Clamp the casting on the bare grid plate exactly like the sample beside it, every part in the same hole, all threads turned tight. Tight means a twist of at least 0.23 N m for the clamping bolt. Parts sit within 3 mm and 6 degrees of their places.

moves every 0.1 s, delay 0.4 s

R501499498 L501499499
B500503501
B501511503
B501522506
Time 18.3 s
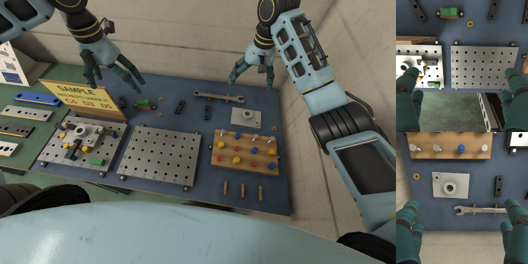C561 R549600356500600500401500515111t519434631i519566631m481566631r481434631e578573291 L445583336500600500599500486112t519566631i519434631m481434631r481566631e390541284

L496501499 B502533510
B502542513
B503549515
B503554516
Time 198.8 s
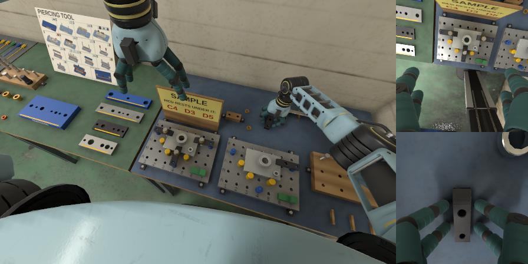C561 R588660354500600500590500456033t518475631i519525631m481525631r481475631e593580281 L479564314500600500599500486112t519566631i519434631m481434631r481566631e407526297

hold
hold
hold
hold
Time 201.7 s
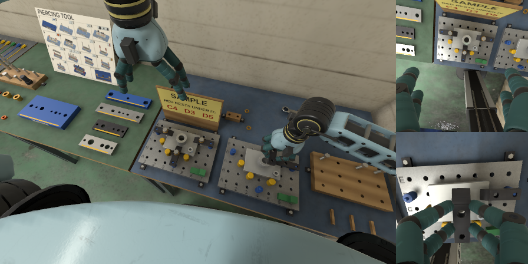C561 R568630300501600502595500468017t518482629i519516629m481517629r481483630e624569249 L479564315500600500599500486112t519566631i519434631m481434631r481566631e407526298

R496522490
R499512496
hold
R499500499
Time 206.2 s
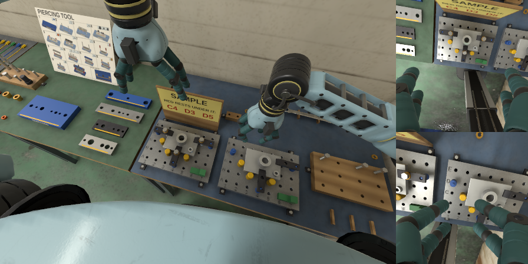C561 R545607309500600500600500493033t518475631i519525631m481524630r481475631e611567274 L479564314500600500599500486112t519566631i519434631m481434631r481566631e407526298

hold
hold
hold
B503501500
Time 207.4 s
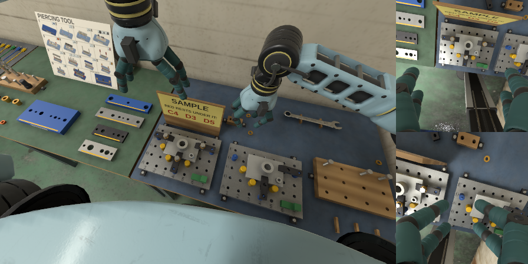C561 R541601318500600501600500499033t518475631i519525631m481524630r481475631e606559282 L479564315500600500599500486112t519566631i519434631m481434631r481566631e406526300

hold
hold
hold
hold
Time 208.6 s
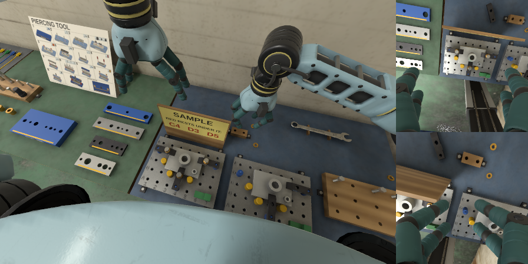C561 R540601316500600500600500499033t518475631i519525631m481524630r481475631e607559280 L479564314500600500599500486112t519566631i519434631m481434631r481566631e407526297

R515518525500497500500
R519524533500496500500
R520530539501495500500
R518534543501494500500
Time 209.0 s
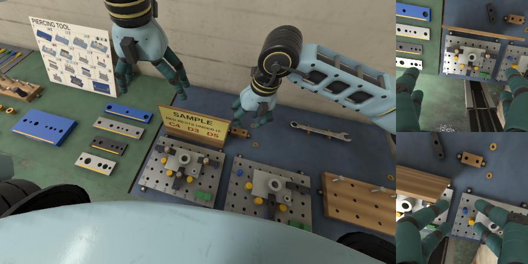C561 R541602317500600500600500499033t518475631i519525631m481524630r481475631e607559280 L479564315500600500599500486112t519566631i519434631m481434631r481566631e407526297

R512538543501493500500
R504541542501493500500
R493543537502493500500
R482545531502492500500
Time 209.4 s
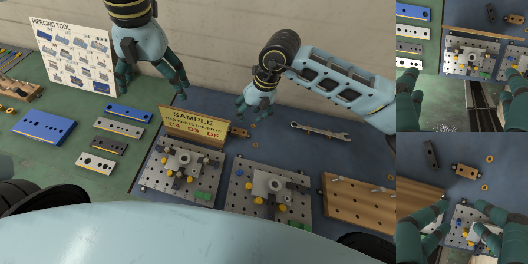C561 R547610328500600499600500504033t518475631i519525631m481524630r481475631e606561280 L479564314500600500599500486112t519566631i519434631m481434631r481566631e407526298

R470543523502492500500
R461541515502493500500
R454537507502494500500
R451534502502494500500
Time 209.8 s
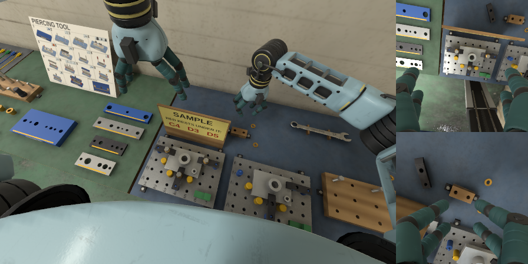C561 R549624343500600498599501512033t518475631i519525631m481524630r481475631e597566285 L479564314500600500599500486112t519566631i519434631m481434631r481566631e407526297

R453533499502495500500
R459532498502495500500
R471528498
R483522498
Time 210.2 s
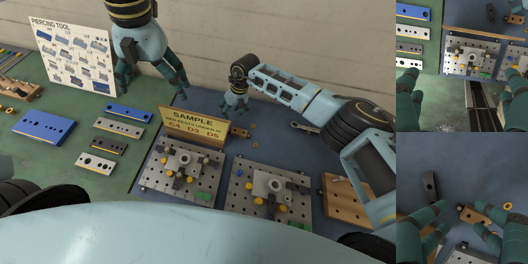C561 R537639350500600498598500521033t518475631i519525631m481524630r481475631e582571290 L479564314500600500599500486112t519566631i519434631m481434631r481566631e407526297

R492513498
hold
hold
hold
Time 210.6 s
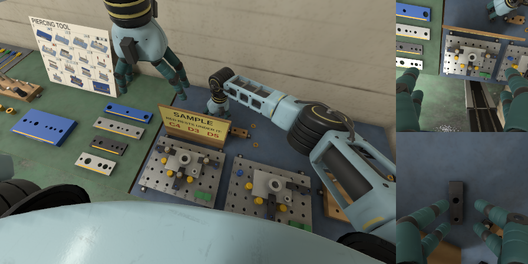C561 R522651350501600499596500526033t518475631i519525631m481524631r481475631e566576291 L479564314500600500599500486112t519566631i519434631m481434631r481566631e407526297

hold
hold
hold
hold
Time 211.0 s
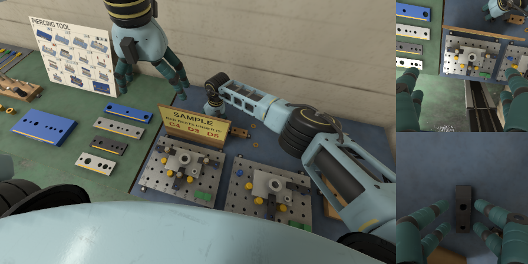C561 R520655350500600500596500527033t518475631i519525631m481524630r481475631e563577291 L479564314500600500599500486112t519566631i519434631m481434631r481566631e407526297

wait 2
R503505498
R504510498500501500500
R503513498
R501512498
R501508498
hold
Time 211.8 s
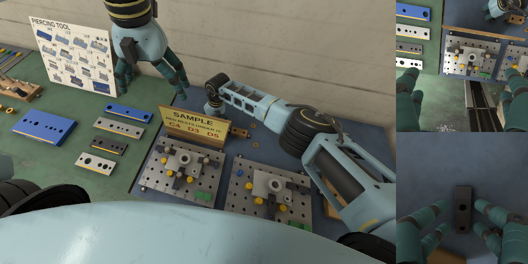C561 R520656350500600500596500526033t518475631i519525631m481524630r481475631e563577291 L479564314500600500599500486112t519566631i519434631m481434631r481566631e407526297

hold
hold
hold
Rt500511500i500489500m500490501r500510500
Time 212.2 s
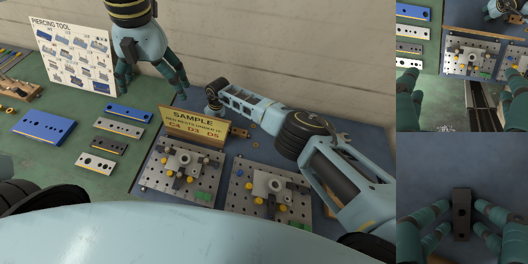C561 R521660350500600500597500526033t518475631i519525631m481524630r481475631e561579290 L479564314500600500599500486112t519566631i519434631m481434631r481566631e407526297

Rt500508498i500487497m500489498r500513497
Rt500517494i500474490m500475491r500526490
Rt500523489i500466481m500467482r500534481
Ri500468483r500532483
Rt500520491m500469483
hold
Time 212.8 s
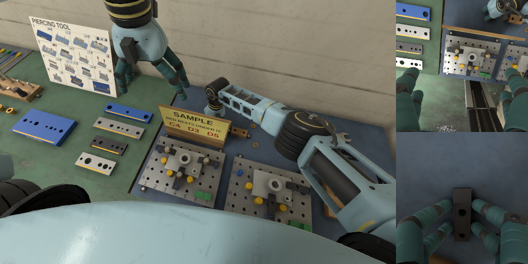C561 R521660350500600500597500526021t518481631i519519631m481519631r481481631e561579290 L479564314500600500599500486112t519566631i519434631m481434631r481566631e407526298

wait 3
R502494498500501501500
R503485497500502501500
R513478495501508500500
R527476490500517500500
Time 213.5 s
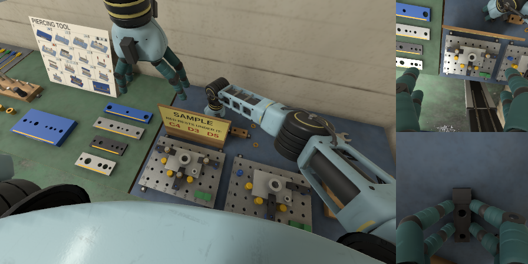C561 R521660350500600500597500526017t518483630i519517630m481517630r481483630e561579290 L479564314500600500599500486112t519566631i519434631m481434631r481566631e407526297

R542479485500527500500
R552483481499533500500
R555487477499538500500
R555489473499541500500
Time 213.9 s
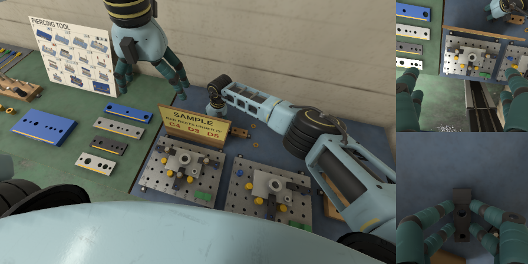C561 R523655349500600500598500520017t518483630i519517630m481517630r481483630e566578290 L479564314500600500599500486112t519566631i519434631m481434631r481566631e407526297

R551490468499544500500
R546489462499547500500
R538489455499549500500
R528489449499550500500
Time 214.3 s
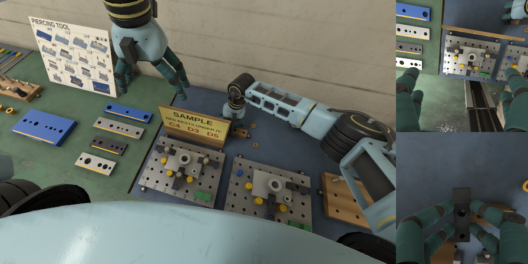C561 R540649343500600501598500479017t518483630i519517630m481517630r481483630e586576286 L479564314500600500599500486112t519566631i519434631m481434631r481566631e407526297

R517489444499549500500
R506489441499548500500
R496490440499545500500
R489491441498542500500
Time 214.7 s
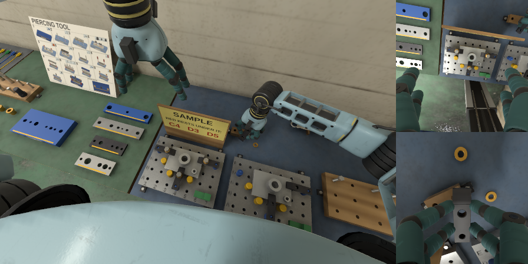C561 R556646329500600501570501429017t518483630i519517630m481517630r481483630e605576275 L479564314500600500599500486112t519566631i519434631m481434631r481566631e407526297

R485493443498539500500
R483496447498535500500
R485501456499529500500
R489506468499520500500
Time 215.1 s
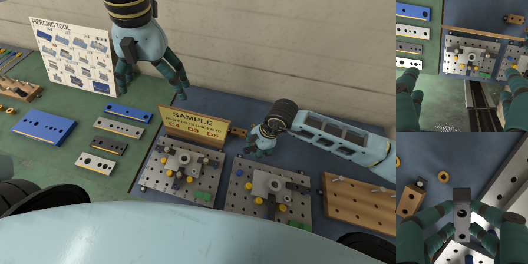C561 R558642309500600502520501402017t518483630i519517630m481517630r481483630e616575262 L479564314500600500599500486112t519566631i519434631m481434631r481566631e406526298

R494507480499512500500
R497505490
hold
hold
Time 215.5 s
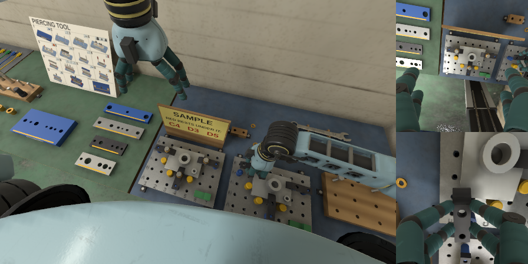C561 R552641292500600501479501402017t518483630i519517630m481517630r481483630e619577255 L479564315500600500599500486112t519566631i519434631m481434631r481566631e407526298

hold
hold
hold
R499499500
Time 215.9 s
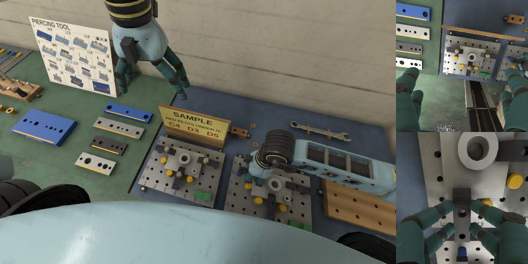C561 R551643288500600500472500404017t518483630i519517630m481517630r481483630e619579253 L479564315500600500599500486112t519566631i519434631m481434631r481566631e407526298

hold
hold
R499499499
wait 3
R500500499
R499502499500501501500
R499504499
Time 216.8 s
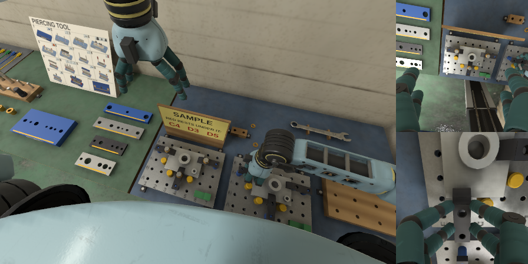C561 R551643288500600500472500404017t518483630i519517630m481517630r481483630e619579254 L479564315500600500599500486112t519566631i519434631m481434631r481566631e407526298

R500505499500501500500
R500506499
R500506499
R499506499
R499506498
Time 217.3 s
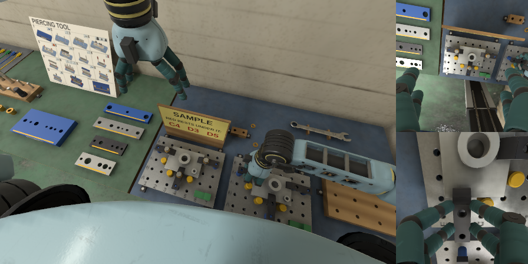C561 R551644288499600500472500404017t518483630i519517630m481517630r481483630e618579254 L479564315500600500599500486112t519566631i519434631m481434631r481566631e407526298

R500505499
R500503499
hold
hold
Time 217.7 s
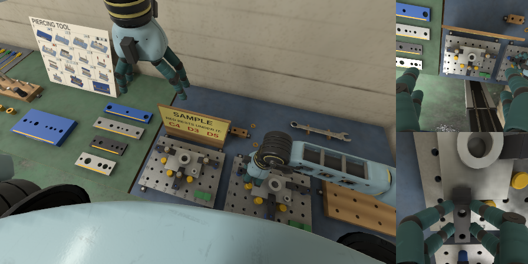C561 R551646288500600500471500404017t518483630i519517630m481517630r481483630e618580254 L479564315500600500599500486112t519566631i519434631m481434631r481566631e407526298

Rt500510497i500483493m500483493r500517493
Rt500501500i500501500m500501500r500501500
Rt500498500i500502500m500502500r500498500
Rt500496500i500504500m500504500r500496500
